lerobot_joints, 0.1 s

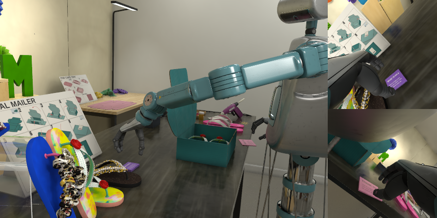R joints -38 60 -54 131 -89 -71 113, 189 -243 954, 59 0 -81, 81 0 59, 29, tips 15 24 124, 21 68 125, 4 69 125. L joints 76 40 -95 63 63 -38 37, 627 317 971, 0 0 -100, -100 2 0, 70, tips 15 -4 124, 21 -90 126, 4 -89 125. Torso joints 438. Base. Camera 156 1267 1337, 33 -92 -19, -94 -35 4
{"right_j1.pos": -37.8, "right_j2.pos": 60.3, "right_j3.pos": -53.9, "right_j4.pos": 131.1, "right_j5.pos": -88.7, "right_j6.pos": -70.8, "right_j7.pos": 112.5, "right_grip.pos": 30, "right_thumb_x.pos": 15.4, "right_thumb_y.pos": 24.3, "right_thumb_z.pos": 124.5, "right_index_x.pos": 21.1, "right_index_y.pos": 68.3, "right_index_z.pos": 125.2, "right_middle_x.pos": 4.2, "right_middle_y.pos": 68.8, "right_middle_z.pos": 124.8, "left_j1.pos": 75.7, "left_j2.pos": 40.2, "left_j3.pos": -94.8, "left_j4.pos": 62.7, "left_j5.pos": 63.3, "left_j6.pos": -37.7, "left_j7.pos": 36.7, "left_grip.pos": 73, "left_thumb_x.pos": 15.2, "left_thumb_y.pos": -4.5, "left_thumb_z.pos": 124.1, "left_index_x.pos": 20.7, "left_index_y.pos": -89.9, "left_index_z.pos": 125.6, "left_middle_x.pos": 3.8, "left_middle_y.pos": -89.4, "left_middle_z.pos": 125.3, "t1.pos": 438.2, "forward.pos": 0.0, "left.pos": 0.0, "turn_left.pos": 0.0}

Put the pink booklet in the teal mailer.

{"right_j1.pos": -37.3, "right_j2.pos": 60.3, "right_j3.pos": -54.5, "right_j4.pos": 128.3, "right_j5.pos": -92.6, "right_j6.pos": -70.3, "right_j7.pos": 116.3, "right_grip.pos": 31, "right_thumb_x.pos": 15.5, "right_thumb_y.pos": 24.3, "right_thumb_z.pos": 123.8, "right_index_x.pos": 21.1, "right_index_y.pos": 68.5, "right_index_z.pos": 125.2, "right_middle_x.pos": 4.2, "right_middle_y.pos": 68.9, "right_middle_z.pos": 124.7, "left_j1.pos": 75.7, "left_j2.pos": 40.2, "left_j3.pos": -94.9, "left_j4.pos": 62.7, "left_j5.pos": 63.2, "left_j6.pos": -37.7, "left_j7.pos": 36.7, "left_grip.pos": 73, "left_thumb_x.pos": 15.3, "left_thumb_y.pos": -4.2, "left_thumb_z.pos": 124.1, "left_index_x.pos": 20.6, "left_index_y.pos": -90.1, "left_index_z.pos": 125.5, "left_middle_x.pos": 3.9, "left_middle_y.pos": -89.3, "left_middle_z.pos": 125.3, "t1.pos": 438.2, "forward.pos": 0.0, "left.pos": 0.0, "turn_left.pos": 0.0}
